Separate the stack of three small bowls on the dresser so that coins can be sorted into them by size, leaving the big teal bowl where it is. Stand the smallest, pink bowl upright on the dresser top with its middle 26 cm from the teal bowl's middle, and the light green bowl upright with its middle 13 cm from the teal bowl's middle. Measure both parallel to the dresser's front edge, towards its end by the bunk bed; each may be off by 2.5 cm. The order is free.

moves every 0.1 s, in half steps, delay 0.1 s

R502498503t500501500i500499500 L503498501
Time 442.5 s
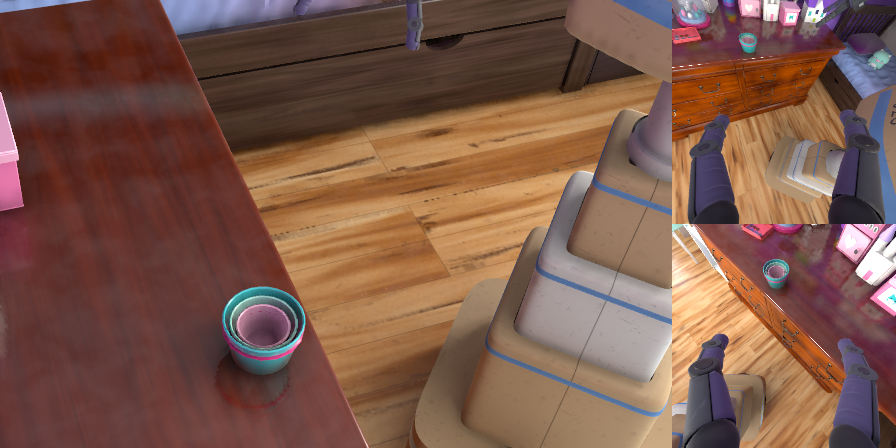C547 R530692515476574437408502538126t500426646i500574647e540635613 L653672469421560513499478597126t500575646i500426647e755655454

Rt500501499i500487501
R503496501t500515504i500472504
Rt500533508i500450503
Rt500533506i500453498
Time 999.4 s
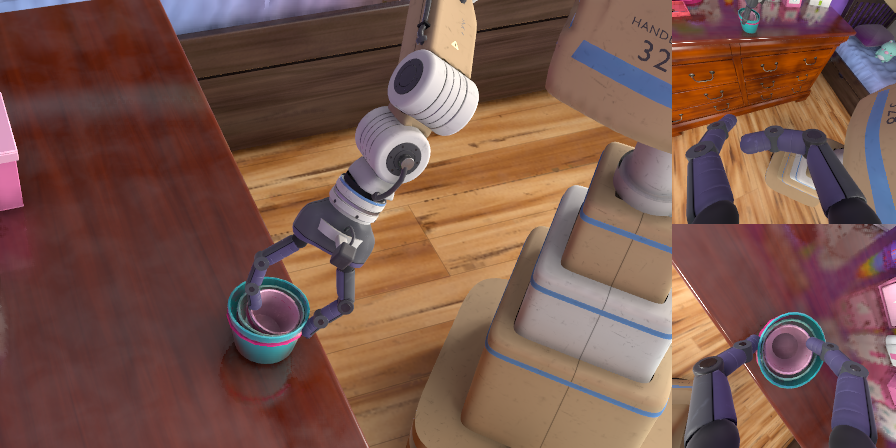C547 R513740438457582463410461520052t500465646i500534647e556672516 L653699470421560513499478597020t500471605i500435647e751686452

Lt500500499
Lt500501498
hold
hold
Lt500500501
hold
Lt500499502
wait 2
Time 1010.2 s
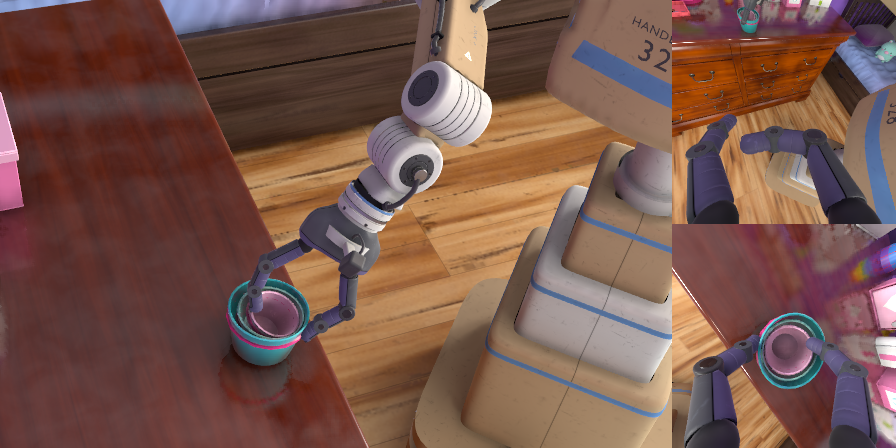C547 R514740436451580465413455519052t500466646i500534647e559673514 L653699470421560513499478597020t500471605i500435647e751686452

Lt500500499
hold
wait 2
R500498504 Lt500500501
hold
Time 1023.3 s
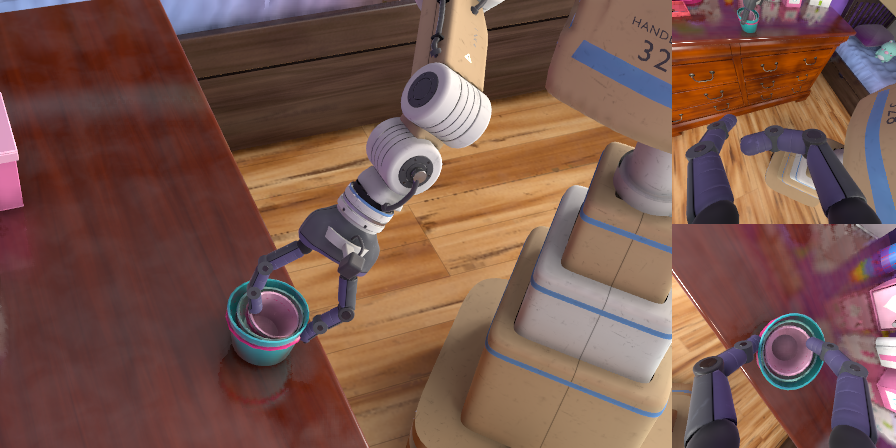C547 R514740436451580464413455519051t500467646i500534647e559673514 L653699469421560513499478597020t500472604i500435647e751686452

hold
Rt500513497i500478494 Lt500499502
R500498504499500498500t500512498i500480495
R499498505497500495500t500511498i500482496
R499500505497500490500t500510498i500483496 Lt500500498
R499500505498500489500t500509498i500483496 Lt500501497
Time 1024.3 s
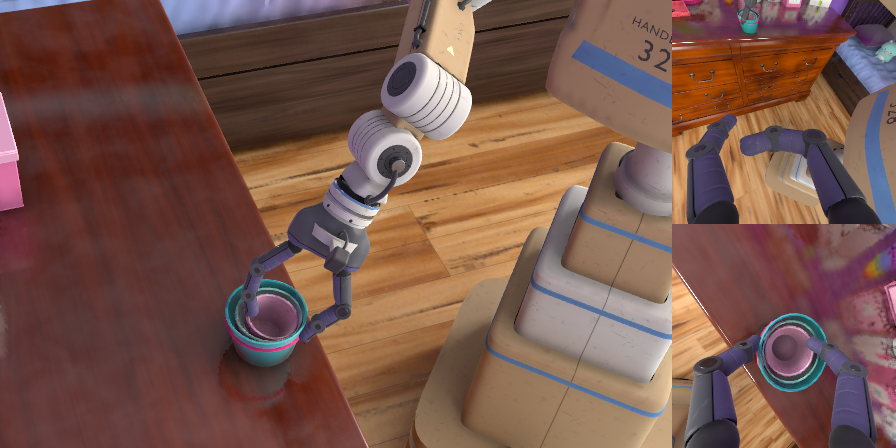C547 R513741436461584462408466520051t500467645i500535647e556674516 L653699470421560513499478597021t500472603i500435647e751686452

R499500505498500492500
R500502507498500489500 Lt500499502
R500502507498500489500
R499502505497500490500
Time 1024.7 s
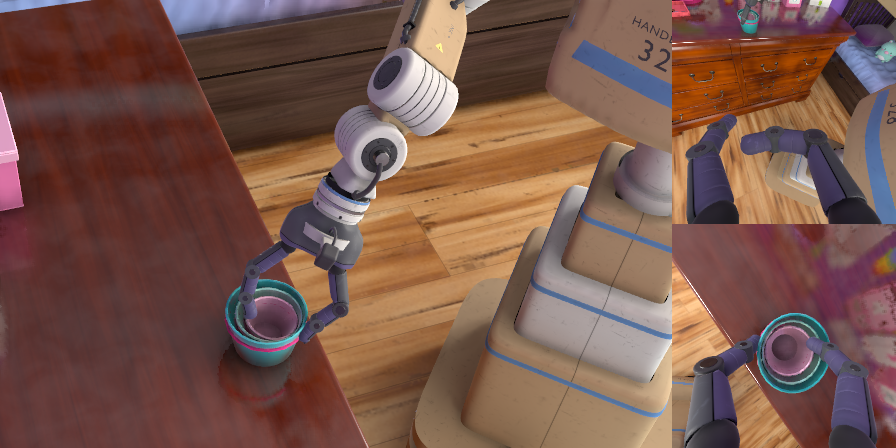C547 R513741436467586461406473520051t500467646i500535647e555675516 L653699469421560513499478597020t500471605i500435647e751686452

R499502505497500490500
R499502505498500492500 Lt500501498
R500502507499500491500
R500502507498500489500
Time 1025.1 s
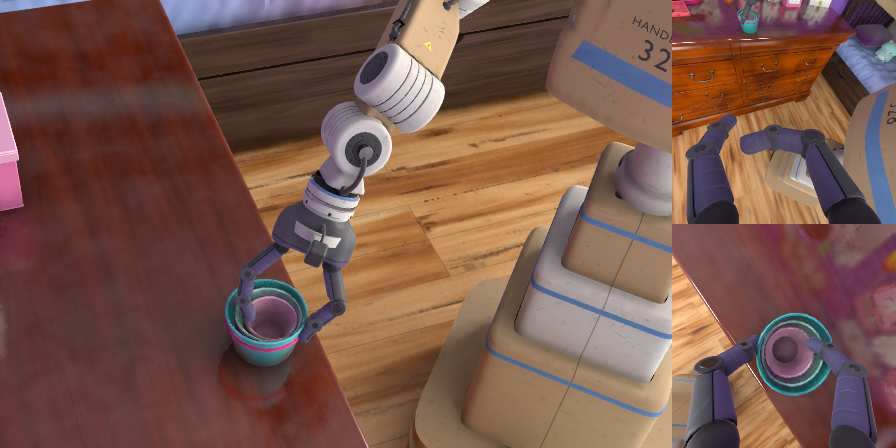C547 R512742436473587459404480521051t500467646i500534647e555676516 L653699470421560513499478597020t500472603i500435647e751686452

Ri500486497
hold
Lt500500501
hold
Lt500499502
hold
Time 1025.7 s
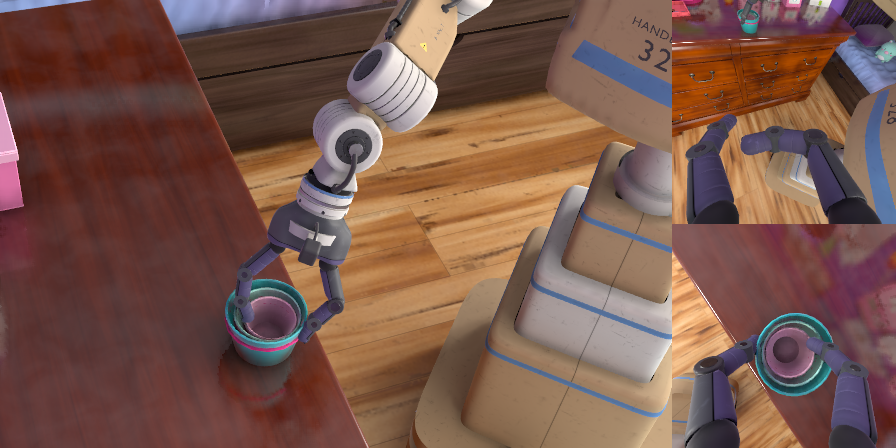C547 R512742436475588459404483521052t500467646i500535647e555677516 L653699469421560513499478597020t500472604i500435647e751686452

hold
Lt500500498
hold
Lt500501498
hold
Lt500500501
hold
Rt500507498i500487497
Rt500503499i500494499 Lt500500502
Rt500499500i500501500
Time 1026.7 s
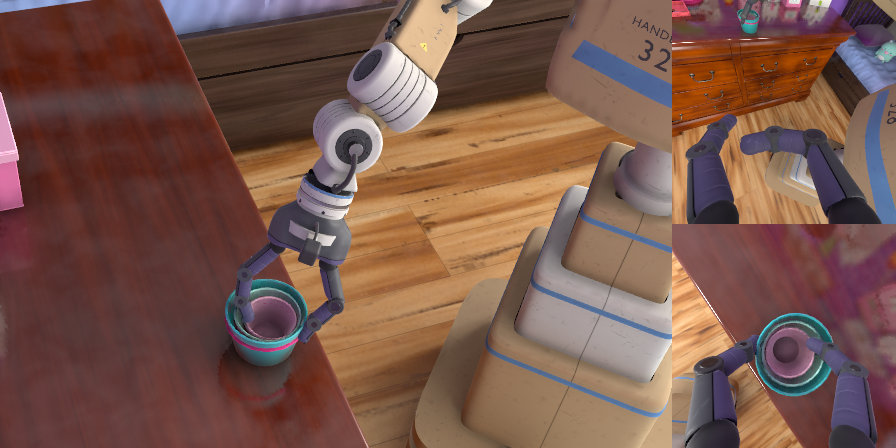C547 R512742436475588459404483521052t500466646i500535647e555677516 L653699469421560513499478597020t500471604i500435647e751686452

Rt500498500i500503500 Lt500500501
Rt500496500i500504500 Lt500500498
Rt500492500i500507500
Ri500505500
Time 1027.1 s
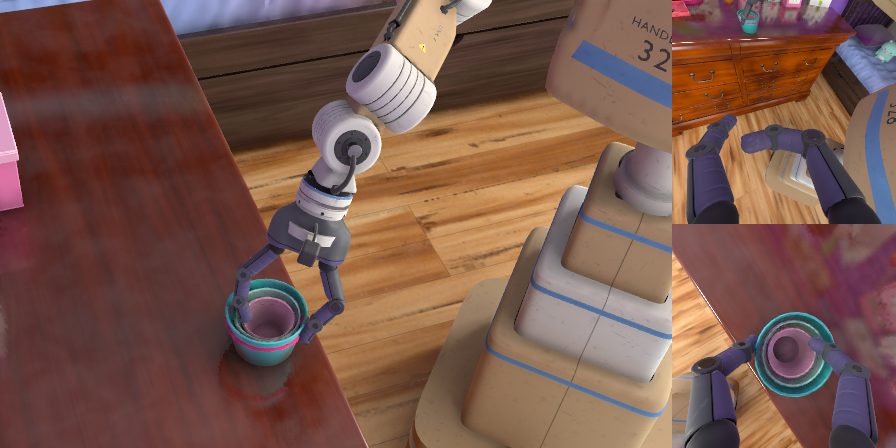C547 R512743436476588459404483521059t500463646i500538647e555677516 L653699469421560513499478597020t500471604i500435647e751686452

Ri500504500
Ri500503500
Lt500500501
R503498505 Lt500500502
R503496505
R503494505
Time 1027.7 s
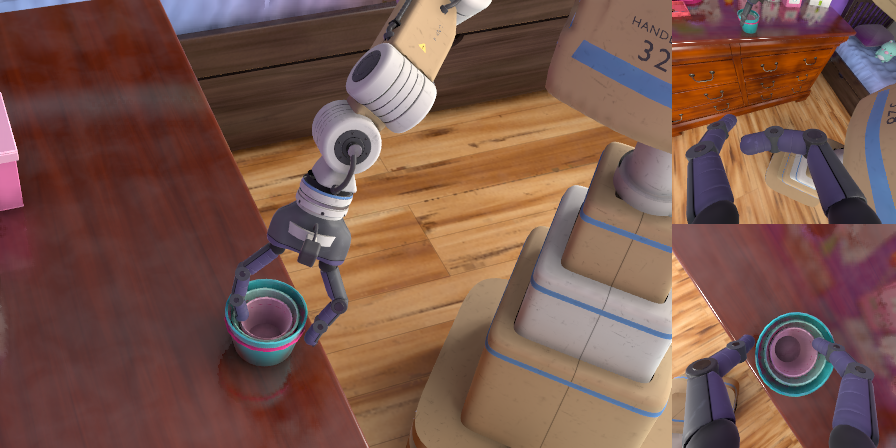C547 R512742436476588459404483521068t500457646i500542647e555677515 L653699470421560513499478597020t500471605i500435647e751686452

R504490507
R504486507i500500499 Lt500500498
R501480506i500499500e514504489
R503472505e519504484
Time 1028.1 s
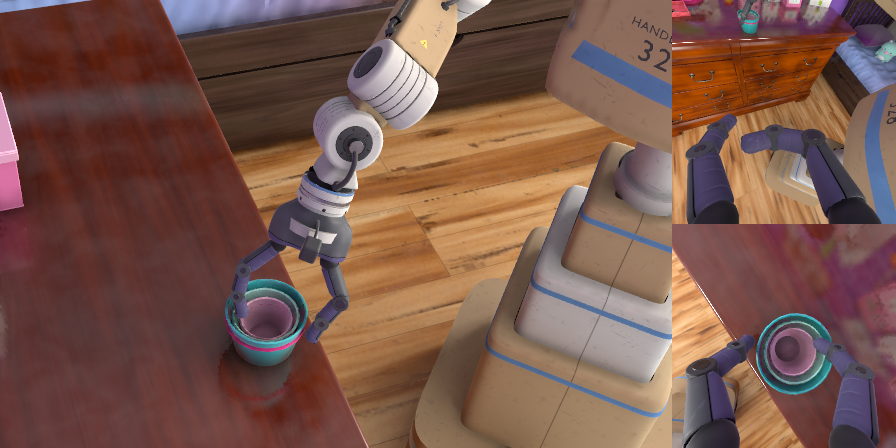C547 R512740436476588459404483521069t500457646i500543646e556676515 L653699470421560513499478597020t500471604i500435647e751686452

R504466507e514494492
R502462508e510486497 Lt500500501
R501470506e511490496
R502486508e509500495 Lt500500502
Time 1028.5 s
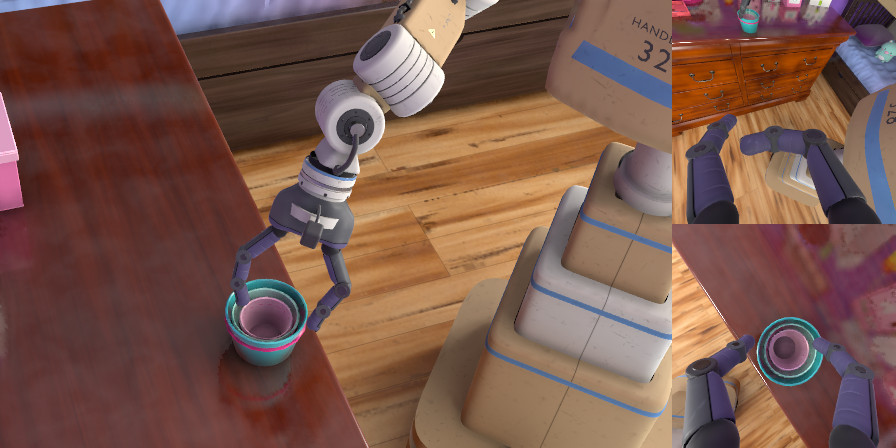C547 R512733436476588459404483521069t500457646i500542647e558673515 L653699470421560513499478597020t500471604i500435647e751686452

Re504506495
R501498506
Lt500500498
hold
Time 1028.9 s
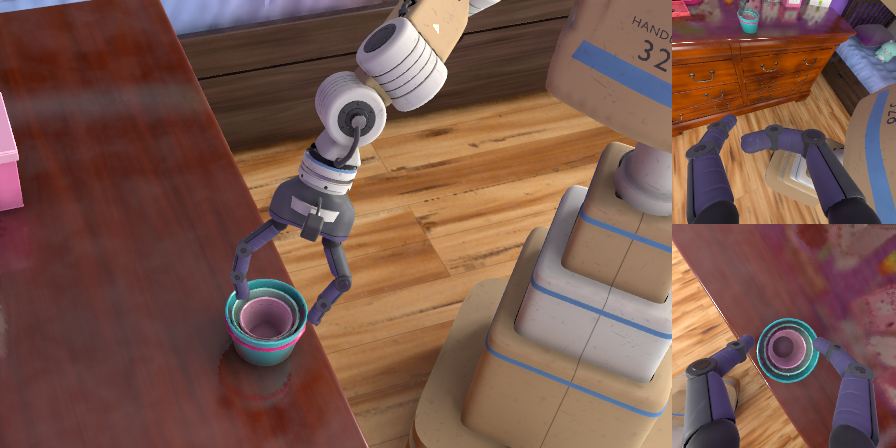C547 R512732436476588459404483521069t500457646i500542647e558673514 L653699469421560513499478597020t500471605i500435647e751686452

hold
hold
R504500507 Lt500500501
R505500509
Lt500500502
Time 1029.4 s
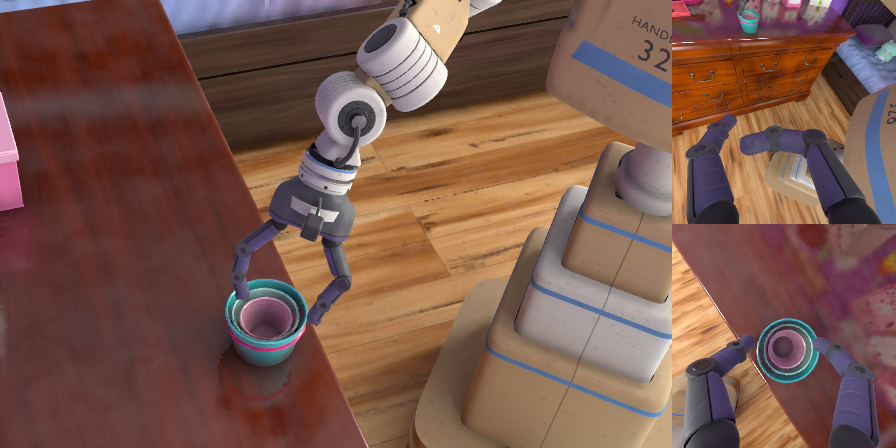C547 R512733436476588459404483521069t500457646i500542647e558672515 L653699469421560513499478597020t500471604i500435647e751686452

Lt500500501
hold
Lt500500498
Rt500513500i500487500
Rt500523500i500469500
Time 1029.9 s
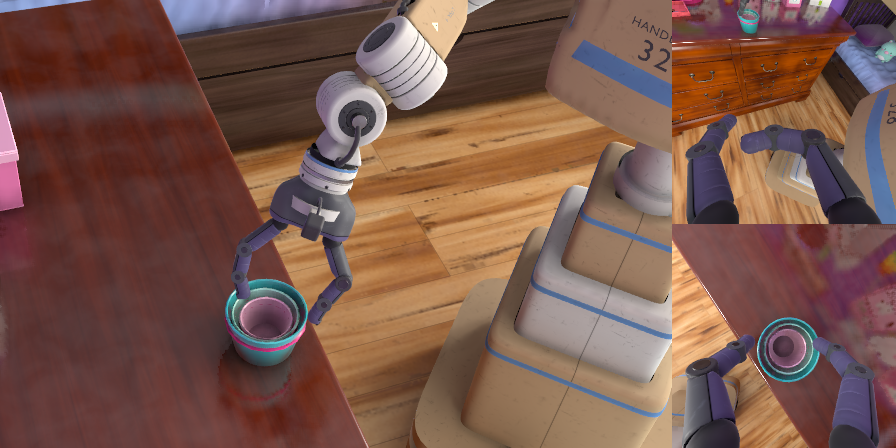C547 R512733436476588459404483521068t500458646i500542647e557672515 L653699469421560513499478597020t500471604i500435647e751686452

Rt500520500i500464495
Ri500469493 Lt500500501
hold
Ri500491497 Lt500500502
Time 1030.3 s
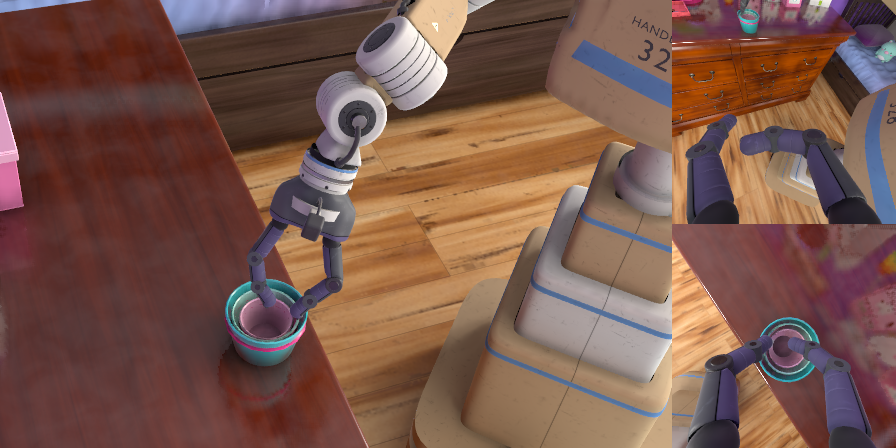C547 R512733437476588459404483521009t500479646i500505642e557672515 L653699470421560513499478597020t500471604i500435647e751686452

hold
hold
hold
Lt500500498
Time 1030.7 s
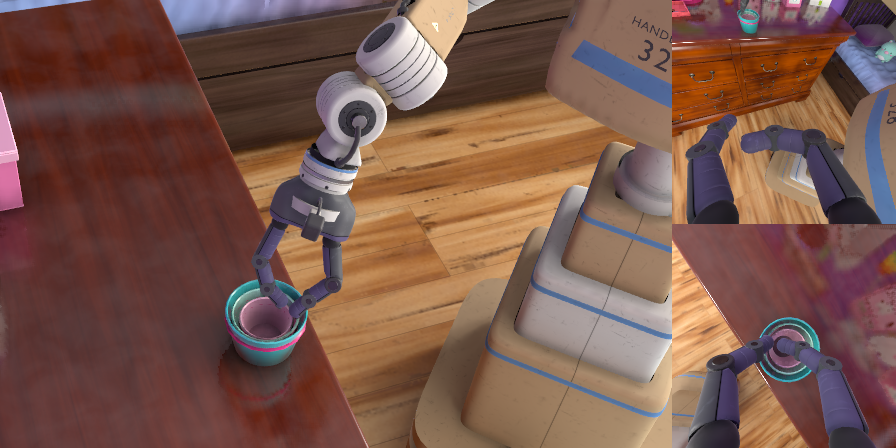C547 R512733437476588459404483521003t500480646i500499641e557672515 L653699470421560513499478597020t500471604i500435647e751686452

Lt500500497
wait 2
R477502516504500511500 Lt500500501
R456506524509502523500
R463508520512502528500 Lt500500502
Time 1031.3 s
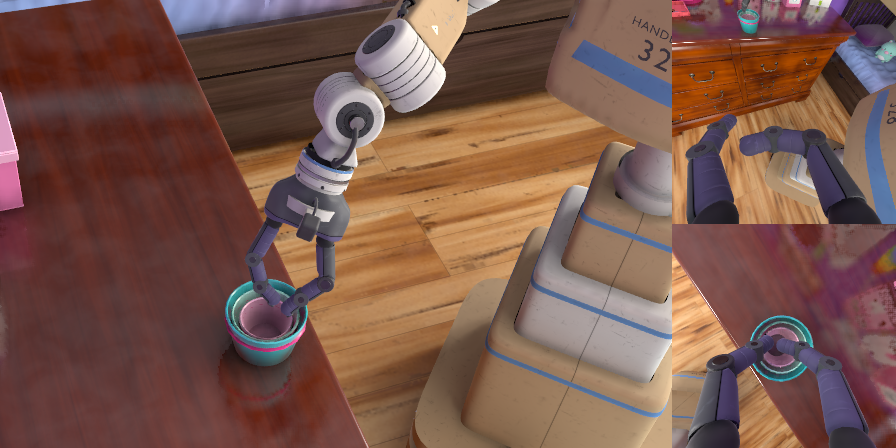C547 R507734439468587462405475521003t500480646i500499641e558673515 L653699470421560513499478597020t500471603i500435647e751686452

R478508513512502528500 Lt500500502
R486508508512502528500
R489508509512504528500e543546470
R495502508507502519500e533544473
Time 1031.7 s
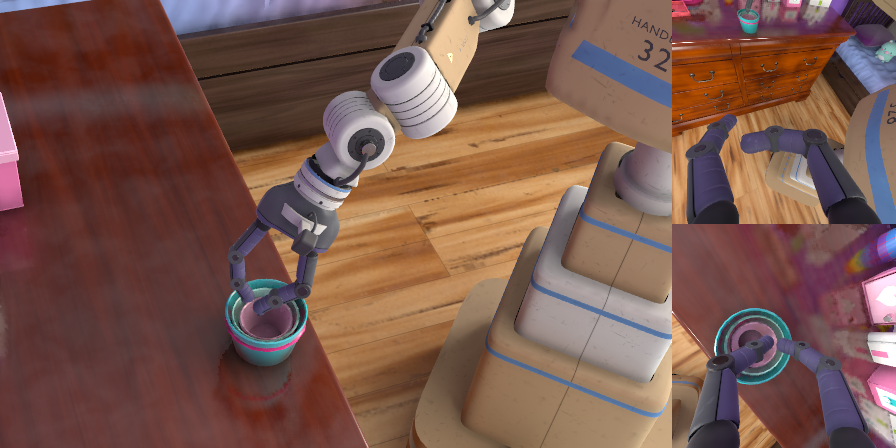C547 R502736440450582470413454519003t500480646i500499641e564679510 L653699470421560513499478597020t500471605i500435647e751686452

Lt500500498
hold
hold
R499514514501498502500e480492510
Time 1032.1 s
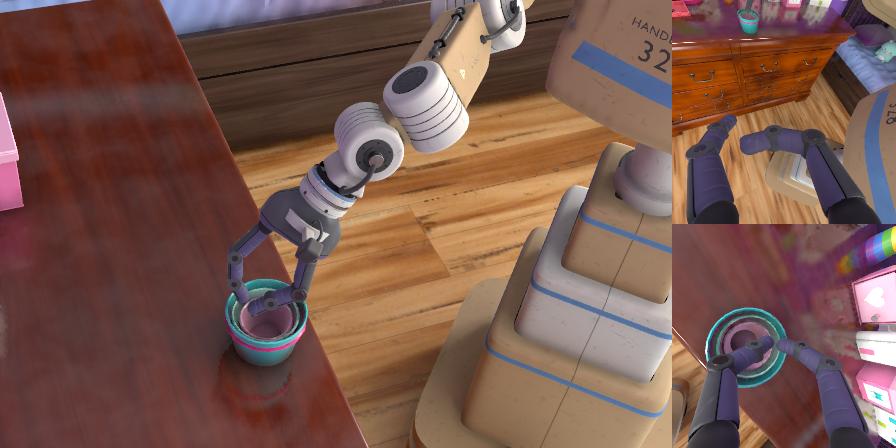C547 R501736440448580471415451519003t500480646i500499641e566681509 L653699470421560513499478597020t500471603i500435647e751686452

R501520513499494503500
R503514510499494503500 Lt500500501
R504510507 Lt500500502
R503508505
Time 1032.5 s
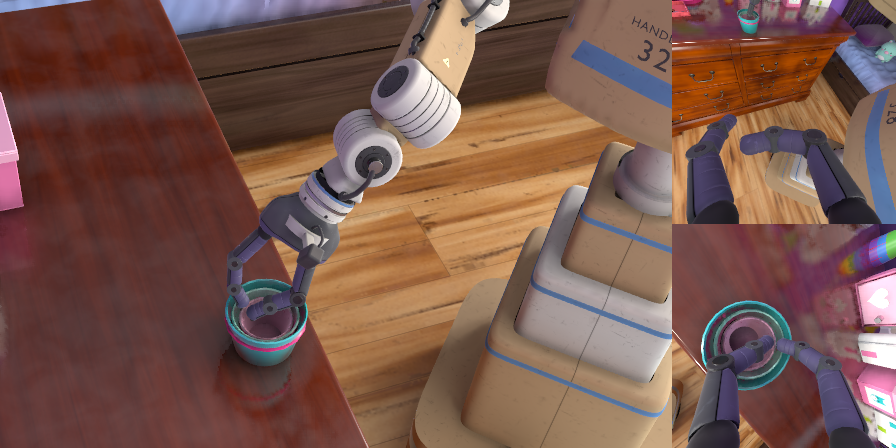C547 R501740440447579470415450516003t500480646i500499641e560678512 L653699470421560513499478597020t500471604i500435647e751686452

R503506505
hold
R502500508 Lt500500499
Lt500500498
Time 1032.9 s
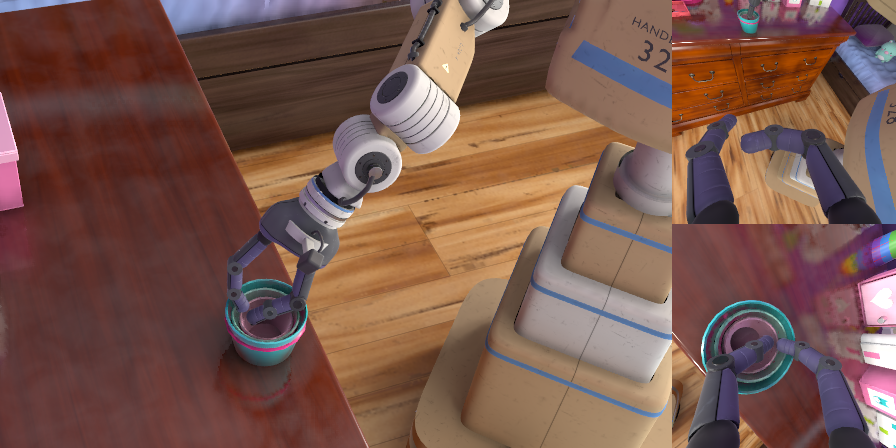C547 R501741440447579470415450516003t500480646i500499641e560679512 L653699469421560513499478597020t500471605i500435647e751686452

hold
hold
R501500506 Lt500500501
R501502506
hold
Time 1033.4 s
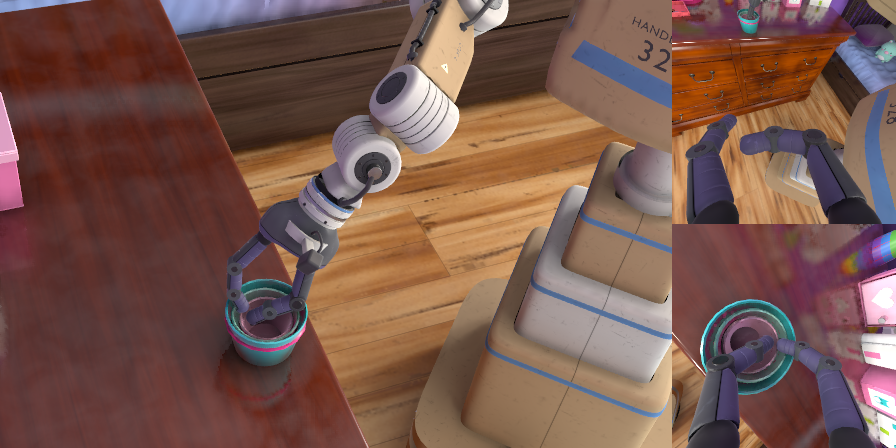C547 R501741440448580470415450516003t500480646i500499641e560679512 L653699470421560513499478597020t500471604i500435647e751686452

Lt500500501
R504498507
Lt500500499
hold
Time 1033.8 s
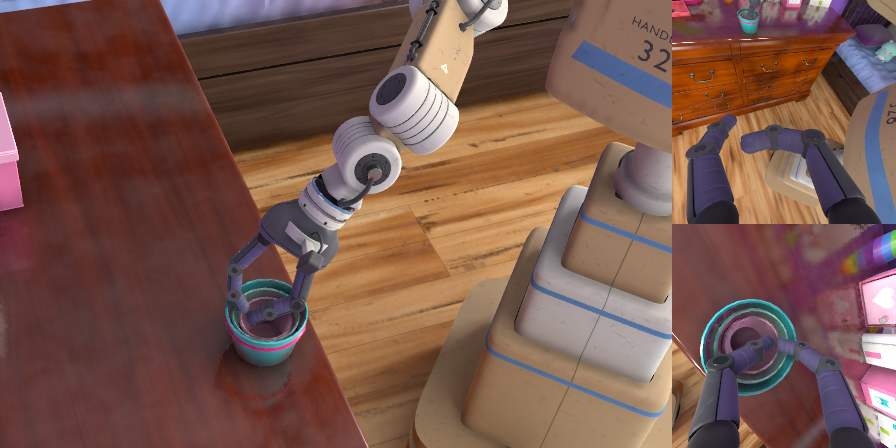C547 R501741440448580470415450516003t500480646i500499641e559679512 L653699470421560513499478597020t500471604i500435647e751686452

hold
R501500506
Rt500501501 Lt500500501
hold
hold
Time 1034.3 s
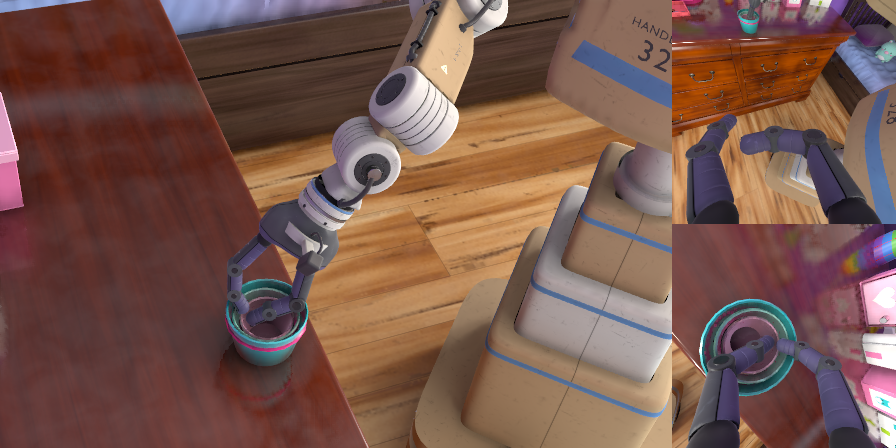C547 R501742440448580470415450516002t500481647i500499640e560679512 L653699470421560513499478597020t500471605i500435647e751686452

Rt500499500
hold
Lt500500499
Rt500499499 Lt500501498
Ri500501500
Rt500499499
Rt500499499i500502500 Lt500500501
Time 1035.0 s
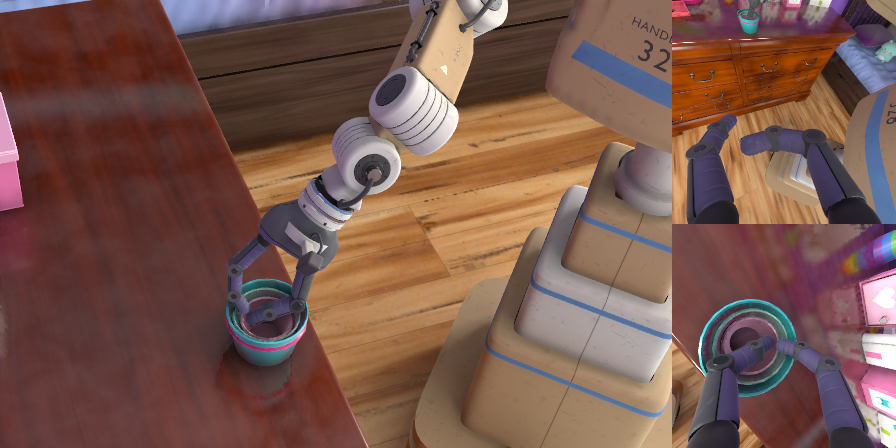C547 R501742440448580470415450516002t500480646i500498640e560679512 L653699470421560513499478597021t500472603i500435647e751686452

Ri500503501
Ri500504502 Lt500499502
Rt500500501i500504502
Ri500504503
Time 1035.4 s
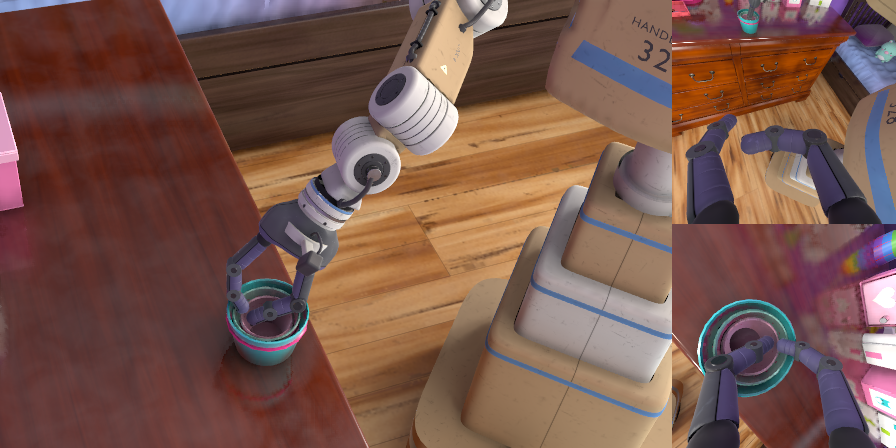C547 R501742440448580470415450516003t500480645i500500640e560679512 L653699470421560513499478597020t500471605i500435647e751686452

Rt500501502 Lt500500498
Rt500501502i500502502 Lt500501497
R501500506i500499500 Lt500501498
Rt500499500i500497499
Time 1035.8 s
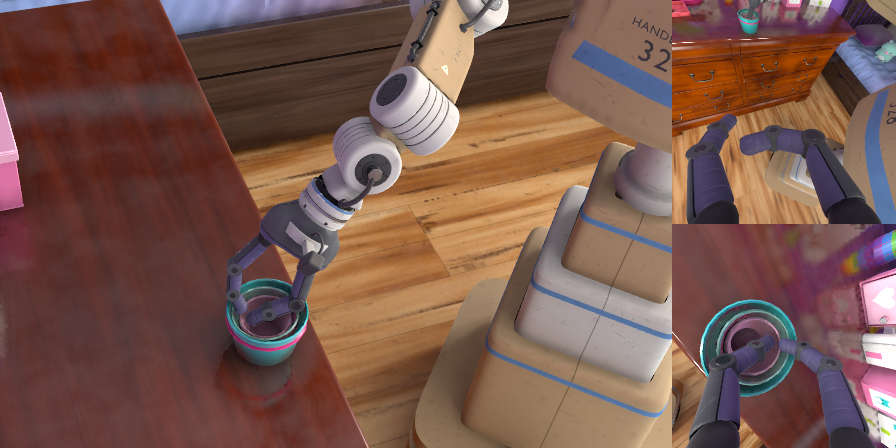C547 R501742440447579470415450516004t500481647i500501642e560679512 L653699469421560513499478597020t500472602i500435647e751686452

Rt500499499i500496498
Ri500496498 Lt500500501
Ri500497497
Ri500499498 Lt500499502
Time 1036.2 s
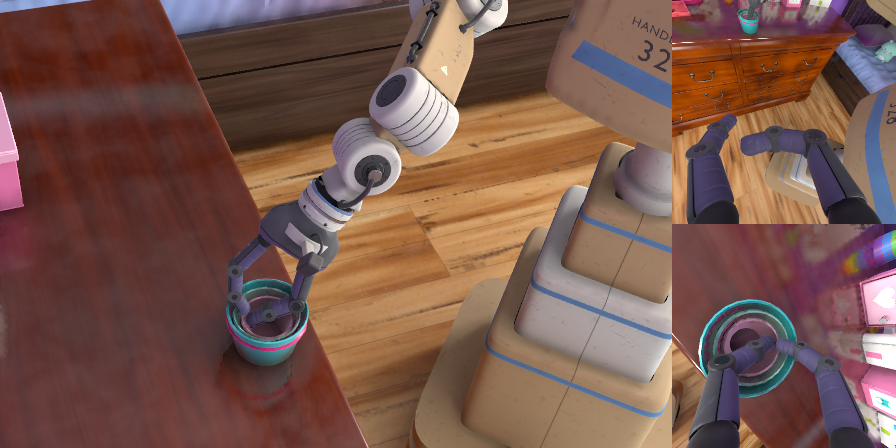C547 R501742440447579470415450516001t500480647i500497640e560679512 L653699469421560513499478597020t500472603i500435647e751686452

Rt500500499i500501499
R501500506i500502500
Rt500500498i500503501
Ri500504503 Lt500501498
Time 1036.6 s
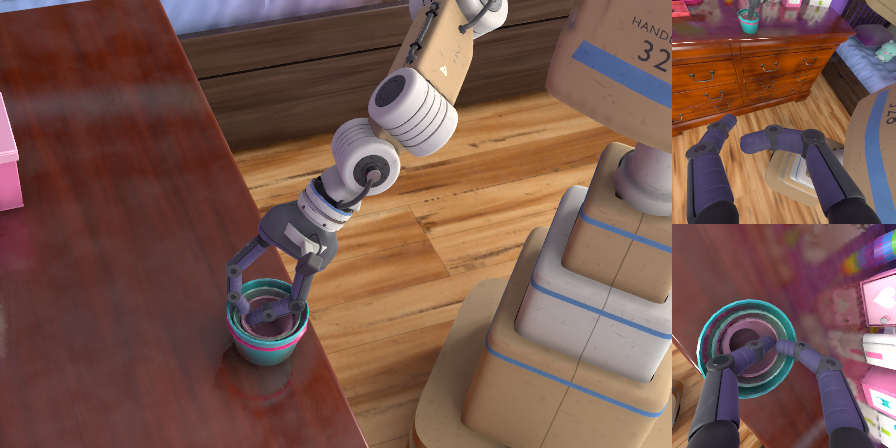C547 R501742440448580470415450516001t500481645i500499639e560680512 L653699470421560513499478597020t500471605i500435647e751686452

Ri500504504
Rt500498501i500505505
Rt500496503i500506506
R501500506499500498500t500499502i500504503
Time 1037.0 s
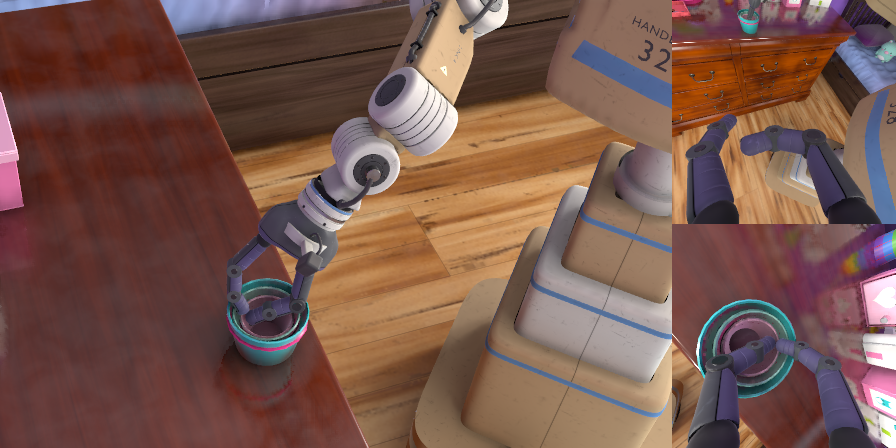C547 R501742440448580470415450516002t500481645i500499641e560680512 L653699470421560513499478597021t500472603i500435647e751686452

R501500506498498497500t500499502 Lt500500501
R500500507495498496500i500504500
R500500507494500494500t500499500i500504500 Lt500499502
R500500507497500495500t500499499i500504500
